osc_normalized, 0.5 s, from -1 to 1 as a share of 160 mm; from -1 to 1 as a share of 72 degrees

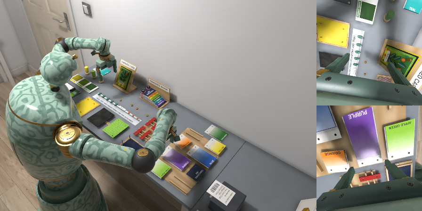R 534 -285 50, 0 -1 -100, -94 -33 1, 88. L 456 302 160, 1 1 -100, 94 34 1, 110. Base. Camera 86 -1009 1096, 36 65 -67, 87 -49 0

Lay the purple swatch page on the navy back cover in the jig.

[-0.010, -0.016, -0.134, 0.000, 0.000, 0.000, -0.60, 0.000, 0.000, 0.000, 0.000, 0.000, 0.000, -1.00, 0.000, 0.000, 0.000]
